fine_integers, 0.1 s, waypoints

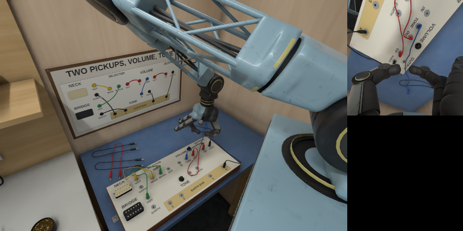R 426 -299 130, 1 0 -100, 99 17 1, 18, tips 0 -22 157, 30 123 158, 0 19 160, -30 125 157. Base. Camera 182 341 724, 44 -68 -59, -84 -55 2
42568,-29948,12953,20220,23982,83,1828,0,-2227,15747,3034,12343,15819,0,1931,16003,-3034,12489,15676,0,0,0

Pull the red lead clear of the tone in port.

40655,-25222,12953,19846,24359,155,1764,0,-2217,15752,3034,12525,15630,0,1943,15995,-3034,12525,15691,17,0,8
